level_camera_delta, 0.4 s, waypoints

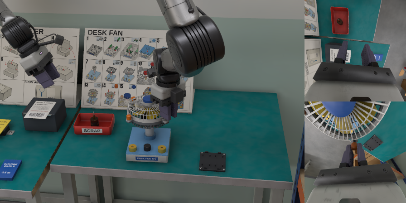R 31 707 1173, 0 100 0, 77 0 64, 14. L -337 641 1288, 47 88 -6, -20 4 -98, 40. Base. Camera 873, -1 49 87, 100 3 0

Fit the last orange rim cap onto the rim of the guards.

R500518500500500500486 B500500500
